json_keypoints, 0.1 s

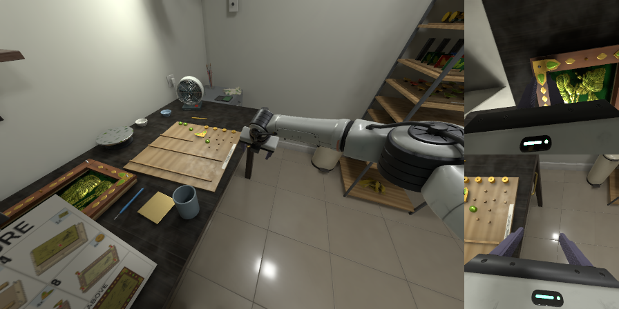R 688 -21 86, 52 0 -85, -22 -97 -14, 96. L 217 563 61, 0 0 -100, 23 97 0, 26. Base. Camera 154 12 526, 75 10 -65, 14 -99 0
{"right": {"points": [625.4, -21.1, 188.3, 700.9, 35.3, 94.0, 675.7, -76.9, 78.2]}, "left": {"points": [216.6, 562.6, 181.0, 222.0, 585.4, 61.1, 211.3, 540.3, 61.0]}, "base": [0.0, 0.0, 0.000]}

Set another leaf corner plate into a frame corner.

{"right": {"points": [625.3, -21.1, 188.3, 700.8, 35.3, 94.1, 675.6, -76.8, 78.2]}, "left": {"points": [216.7, 562.5, 179.3, 219.0, 572.5, 59.3, 214.4, 553.0, 59.3]}, "base": [0.1, 0.0, 0.000]}
